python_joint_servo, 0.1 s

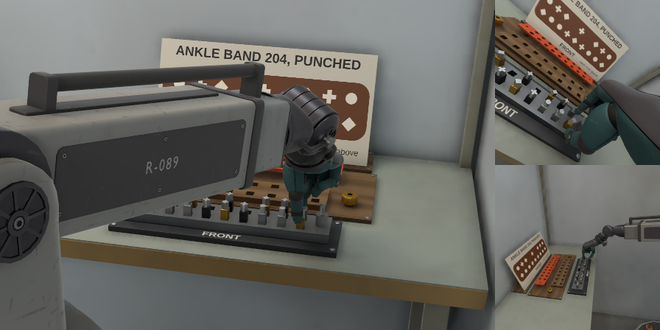R joints 2 79 53 24 -40 -35, 691 38 55, 10 4 -99, 94 33 11, 11, tips 15 27 122, 15 72 123, 6 36 84, -9 30 76, -18 32 66. Torso joints 696. Base. Camera -280 -465 604, 78 48 -41, 53 -84 3
arm.servo_j([0.041, 1.370, 0.053, 0.412, -0.695, -0.607])
arm.gripper.move(0.011)
arm.move_thumb(0.015, 0.027, 0.122)
arm.move_index(0.015, 0.072, 0.123)
arm.move_middle(0.006, 0.036, 0.084)
arm.move_ring(-0.009, 0.030, 0.076)
arm.move_little(-0.018, 0.032, 0.066)
torso.move(0.696)
base.move(0.000, 0.000, 0.000)

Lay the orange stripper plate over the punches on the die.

arm.servo_j([0.005, 1.431, 0.066, 0.356, -0.744, -0.525])
arm.gripper.move(0.012)
arm.move_thumb(0.015, 0.028, 0.122)
arm.move_middle(0.006, 0.035, 0.085)
arm.move_ring(-0.009, 0.031, 0.077)
arm.move_little(-0.018, 0.032, 0.069)
